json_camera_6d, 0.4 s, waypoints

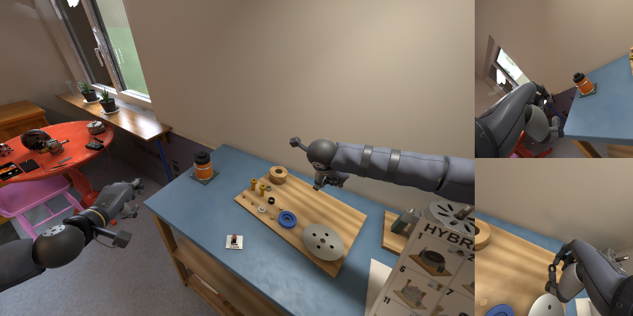R 291 100 648, 0 80 60, 83 -33 44, 7, tips 18 31 107, 18 61 108, 6 45 64, -10 42 57, -22 41 52. L -292 126 564, 7 31 95, -9 95 -31, 16, tips 17 -25 106, 17 -68 108, 6 -44 74, -10 -40 66, -22 -39 60. Base. Camera 618, 0 -80 -60
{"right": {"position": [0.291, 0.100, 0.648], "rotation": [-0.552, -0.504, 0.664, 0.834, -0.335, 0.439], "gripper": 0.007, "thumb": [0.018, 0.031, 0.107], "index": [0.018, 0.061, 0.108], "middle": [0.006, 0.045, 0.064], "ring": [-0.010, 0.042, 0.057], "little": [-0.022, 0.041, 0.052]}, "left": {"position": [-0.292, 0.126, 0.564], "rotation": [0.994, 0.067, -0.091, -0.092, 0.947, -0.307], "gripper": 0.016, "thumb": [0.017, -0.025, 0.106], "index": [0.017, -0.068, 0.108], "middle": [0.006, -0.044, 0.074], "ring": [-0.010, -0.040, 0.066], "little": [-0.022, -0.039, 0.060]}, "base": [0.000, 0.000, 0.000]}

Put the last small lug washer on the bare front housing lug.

{"right": {"position": [0.378, 0.086, 0.604], "rotation": [-0.620, -0.475, 0.625, 0.785, -0.376, 0.493], "gripper": 0.000, "thumb": [0.018, 0.033, 0.105], "index": [0.019, 0.057, 0.106], "middle": [0.006, 0.045, 0.064], "ring": [-0.011, 0.042, 0.057], "little": [-0.021, 0.041, 0.052]}, "left": {"position": [-0.292, 0.126, 0.564], "rotation": [0.994, 0.067, -0.090, -0.092, 0.947, -0.307], "gripper": 0.016, "thumb": [0.017, -0.025, 0.107], "index": [0.017, -0.068, 0.108], "middle": [0.006, -0.044, 0.073], "ring": [-0.010, -0.040, 0.066], "little": [-0.021, -0.039, 0.060]}, "base": [0.000, 0.000, 0.000]}
